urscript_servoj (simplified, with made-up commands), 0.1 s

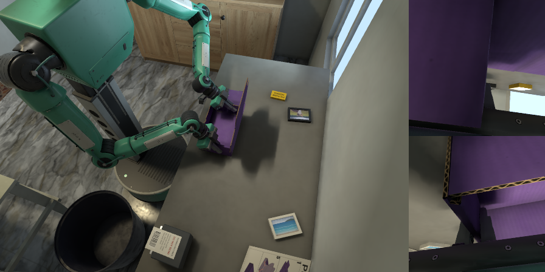R joints 16 6 -42 95 -4 -75 34, 578 -14 865, 55 8 -83, -16 99 -1, 10. L joints 29 44 -75 108 -12 -67 89, 547 221 861, 76 10 -64, -13 99 0, 2. Torso joints 798. Base. Camera 817 -454 1812, -30 43 -85, 89 45 -9
right: servoj([0.2744, 0.1044, -0.7305, 1.6563, -0.0708, -1.3004, 0.5978])
right: rq_move(232)
left: servoj([0.5079, 0.7734, -1.3018, 1.8907, -0.2054, -1.1686, 1.5595])
left: rq_move(250)
set_torso([0.798])
set_base([0.000, 0.000, 0.0000])

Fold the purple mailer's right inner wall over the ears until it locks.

right: servoj([0.2794, 0.0962, -0.7455, 1.6065, -0.1062, -1.2823, 0.6036])
right: rq_move(236)
left: servoj([0.5060, 0.7685, -1.3066, 1.8773, -0.2141, -1.1669, 1.5608])
left: rq_move(255)
set_base([0.000, 0.000, 0.0004])
